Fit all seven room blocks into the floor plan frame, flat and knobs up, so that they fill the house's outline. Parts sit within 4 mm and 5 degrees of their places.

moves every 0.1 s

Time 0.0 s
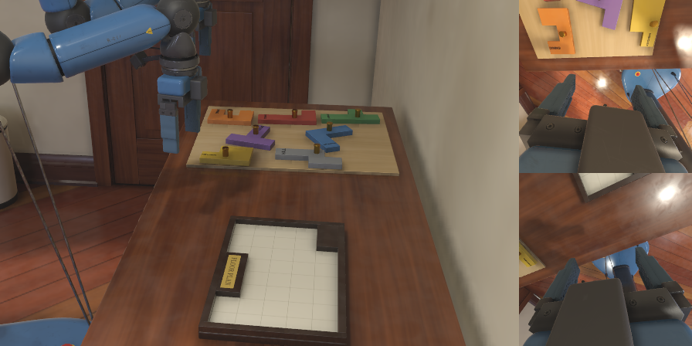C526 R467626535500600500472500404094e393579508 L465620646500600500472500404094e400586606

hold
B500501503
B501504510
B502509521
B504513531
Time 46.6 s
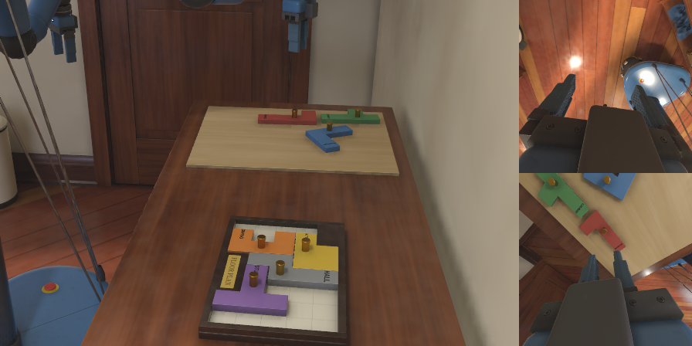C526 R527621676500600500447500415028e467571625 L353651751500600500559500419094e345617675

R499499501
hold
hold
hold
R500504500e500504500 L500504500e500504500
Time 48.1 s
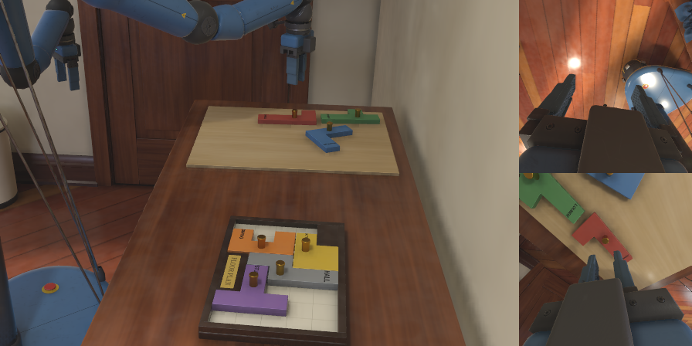C526 R527644677500600500447500415028e467592625 L353674751500600500559500419094e345637675

R500518500e500520500 L500519500e500520500
R500519500e500520500 L500520500e500520500
R500519500e500520500 L500519500e500520500
R500520499e500521500 L500519499e500520500
R500519499e500520500 L499519500e500520500
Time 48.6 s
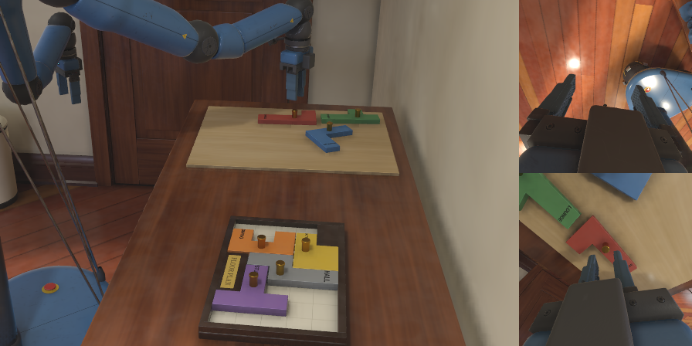C526 R527655677500600500447500415028e467603625 L353685751500600500559500419094e345648675

R500515500e500519500 L499516500e500520501
R500508500e500515501 L500509500e500515502
R500503500
hold
hold
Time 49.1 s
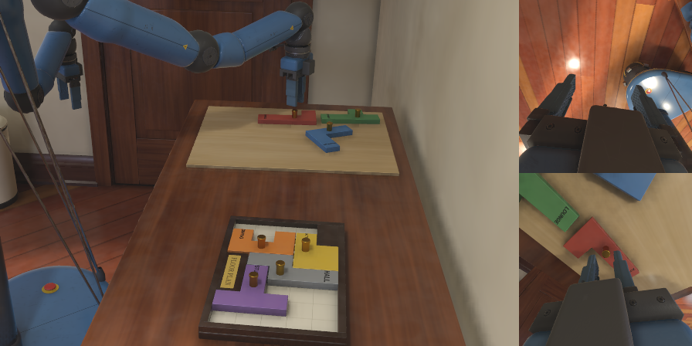C526 R527658677500600500447500415028e467609625 L353688751500600500559500419094e345655676

hold
hold
R499509500
R499518500
R500520500
R501516500500500500472
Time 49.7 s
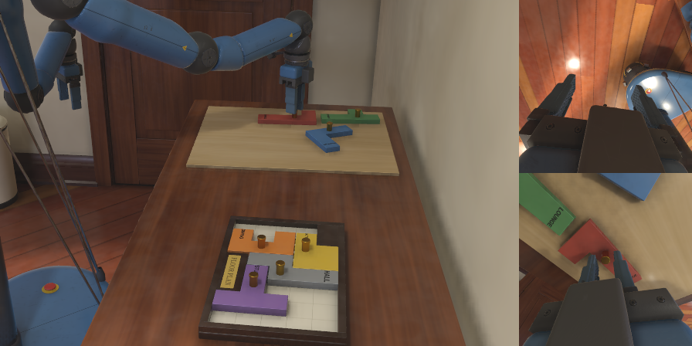C526 R527664677500600500447500415028e466609625 L353688751500600500559500419094e345655676

R500510500
R500505500
hold
hold
hold
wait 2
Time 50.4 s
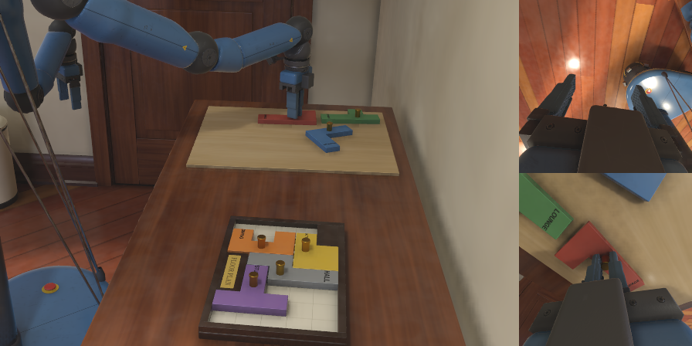C526 R527667677500600500447500415015e467609625 L353688751500600500559500419094e345655676

R500490500
R500480499
R504474494
R508474487
R516479476
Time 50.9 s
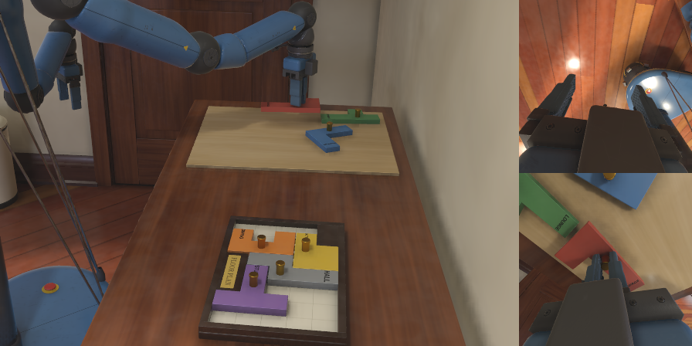C526 R530656673500600500447500415015e468609624 L353688751500600500559500419094e345655676

R522488465
R527495456
R529498451500501500500
R528499448
R526500448
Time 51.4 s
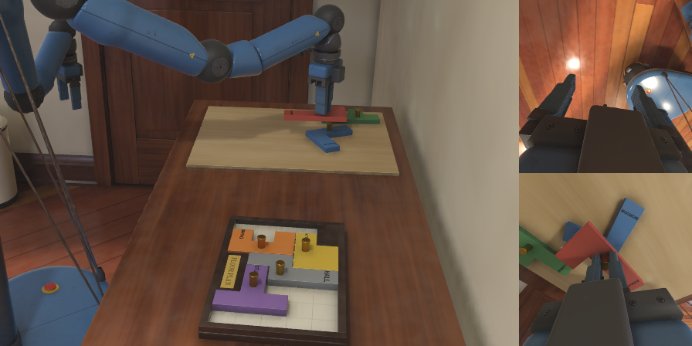C526 R545654647500600500446500416015e475610612 L353688751500600500559500419094e345655676

R524500449
R522500450
R519500450
R518499449500501500500
R516499449
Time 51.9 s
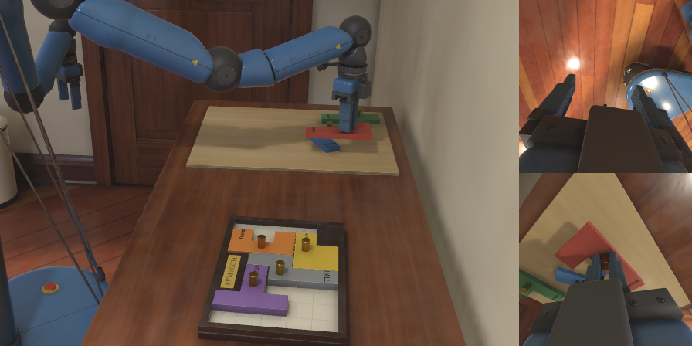C526 R557654619499600501446500416015e481610597 L353688751500600500559500419094e345655676

R514499450
R511500450
R510499450499501499500
R508499450
R506499451
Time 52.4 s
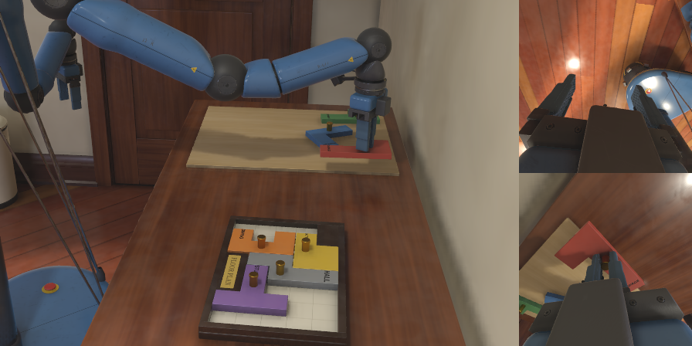C526 R562654592500600500445500416015e484611584 L353688751500600500559500419094e345655676

R503500451
R501500451500501500500
R500499450
R498499451
R496499451
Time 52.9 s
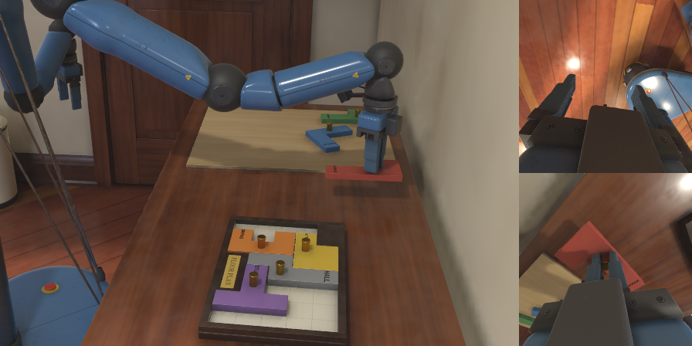C526 R563654564500600500444500417015e484611570 L353688751500600500559500419094e345655676

R494499451
R491499451500501500500
R489500451
R488500452
R486499452
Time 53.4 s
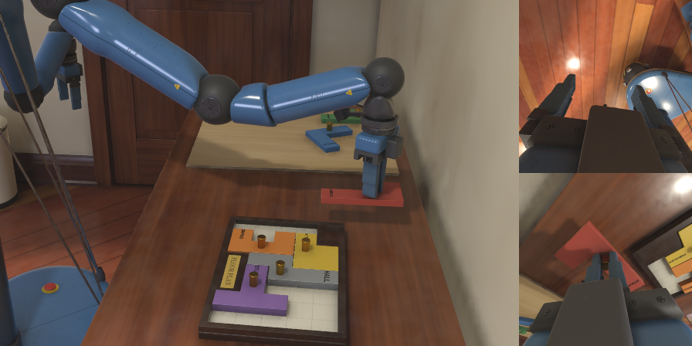C526 R558654537500600500444501417015e482613556 L353688751500600500559500419094e345655676

R483499452
R481500452499501501500
R479500452
R478499452500501500500
R476499452
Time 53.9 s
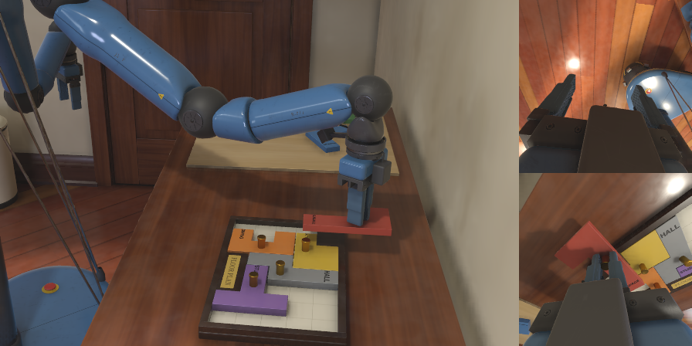C526 R547654510500600500443500418015e476615543 L353688751500600500559500419094e345655676

R474499452
R471499452
R469500453
R467500453
R465499453500501500500
